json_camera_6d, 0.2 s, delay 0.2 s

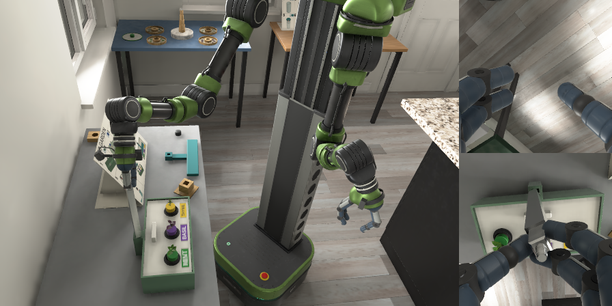R -305 96 1085, -7 76 64, -14 -65 75, 0, tips 0 -8 143, 12 14 146, -12 1 143. L 373 209 1059, -6 76 64, 81 42 -41, 38, tips 0 29 145, 12 -27 146, -12 -27 146. Base. Camera 1916, 6 -77 -64
{"right": {"position": [-0.305, 0.096, 1.085], "rotation": [-0.988, 0.032, -0.153, -0.137, -0.645, 0.752], "gripper": 0.000, "thumb": [0.000, -0.008, 0.143], "index": [0.012, 0.014, 0.146], "middle": [-0.012, 0.001, 0.143]}, "left": {"position": [0.373, 0.209, 1.059], "rotation": [0.582, -0.497, 0.644, 0.811, 0.416, -0.412], "gripper": 0.038, "thumb": [0.000, 0.029, 0.145], "index": [0.012, -0.027, 0.146], "middle": [-0.012, -0.027, 0.146]}, "base": [0.000, 0.000, 0.000]}

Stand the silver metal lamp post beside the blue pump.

{"right": {"position": [-0.305, 0.107, 1.094], "rotation": [-0.993, 0.018, -0.119, -0.102, -0.649, 0.754], "gripper": 0.000, "thumb": [0.000, 0.001, 0.140], "index": [0.012, 0.001, 0.142], "middle": [-0.012, -0.002, 0.142]}, "left": {"position": [0.372, 0.210, 1.058], "rotation": [0.582, -0.498, 0.642, 0.811, 0.415, -0.413], "gripper": 0.038, "thumb": [0.000, 0.029, 0.145], "index": [0.012, -0.027, 0.146], "middle": [-0.012, -0.027, 0.146]}, "base": [0.000, 0.000, 0.000]}
